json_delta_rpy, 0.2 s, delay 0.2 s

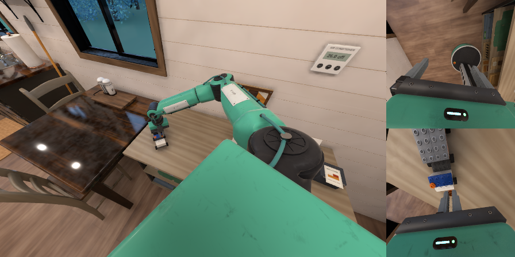R 625 -293 133, 1 0 -100, -38 -92 0, 8. L 391 374 500, 0 0 -100, 0 -100 0, 110. Base. Head -46 49. Camera 110 -55 798, 46 -47 -75, -72 -70 0

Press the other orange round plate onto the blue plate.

{"right": {"position": {"x": 1.3, "y": -0.6, "z": -0.3}, "grip": 0.00}}
